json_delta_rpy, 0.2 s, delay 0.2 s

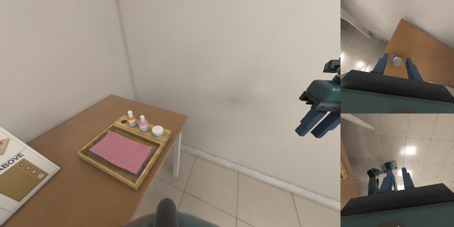R 321 -352 284, 0 1 -100, -18 -98 -1, 26. L -93 866 92, 9 43 -90, 98 -20 0, 49. Base. Camera 116 -2 503, 79 -2 -61, -2 -100 0

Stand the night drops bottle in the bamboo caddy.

{"left": {"position": {"x": 0.3, "y": 0.7, "z": -0.2}, "grip": 0.08}}
